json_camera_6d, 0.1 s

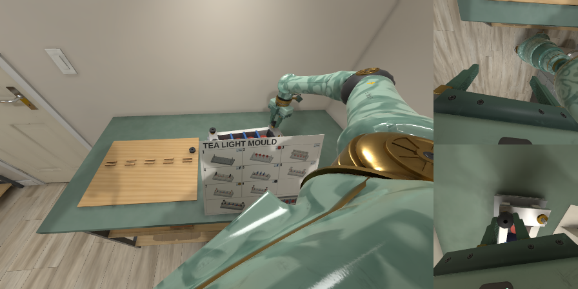R 305 -113 766, 0 66 75, 46 66 -59, 31. L -417 185 197, 0 66 75, 99 9 -9, 110. Base. Head -37 49. Camera 1466, 0 -66 -75
{"right": {"position": [0.305, -0.113, 0.766], "rotation": [0.886, -0.345, 0.311, 0.464, 0.663, -0.587], "gripper": 0.031}, "left": {"position": [-0.417, 0.185, 0.197], "rotation": [0.126, -0.746, 0.654, 0.992, 0.092, -0.085], "gripper": 0.110}, "base": [0.000, 0.000, 0.000], "head": [-0.648, 0.849]}

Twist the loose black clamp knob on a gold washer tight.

{"right": {"position": [0.306, -0.115, 0.767], "rotation": [1.000, -0.006, 0.011, 0.012, 0.748, -0.663], "gripper": 0.021}, "left": {"position": [-0.417, 0.184, 0.197], "rotation": [0.126, -0.745, 0.655, 0.992, 0.092, -0.086], "gripper": 0.110}, "base": [0.000, 0.000, 0.000], "head": [-0.647, 0.849]}
